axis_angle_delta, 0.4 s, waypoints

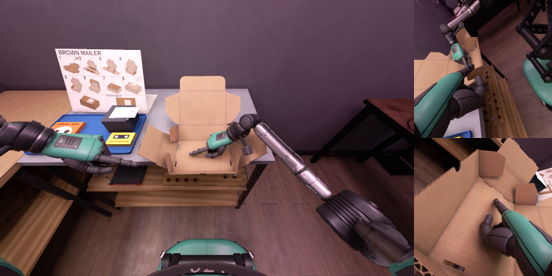R 471 -38 783, 0 0 -100, 5 100 0, 0, tips 34 83 83, 28 149 89, 7 39 72, -9 33 67, -21 34 62. L 330 294 925, 2 1 -100, -20 98 0, 0, tips 37 -83 86, 27 -144 97, 6 -35 72, -9 -33 67, -20 -34 62. Base. Head 0 41. Camera 140 0 1283, 66 0 -75, 0 -100 0

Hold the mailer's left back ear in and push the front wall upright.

right position: -0.1 0.0 -0.7; rotation: -0.89 0.44 0.14 1.4; thumb: 0.3 0.0 0.2; index: -0.1 -0.5 0.6; middle: -0.2 -0.7 0.1; ring: 0.0 0.0 0.1; little: 0.0 0.0 0.0
left position: 0.2 0.1 -0.1; rotation: -0.63 0.67 0.39 0.1; thumb: 0.0 0.0 0.0; index: 0.0 -0.2 -0.3; middle: 0.1 0.0 0.0; ring: 0.0 0.0 0.0; little: 0.0 0.0 0.0
base: 0.0 0.0 0.0
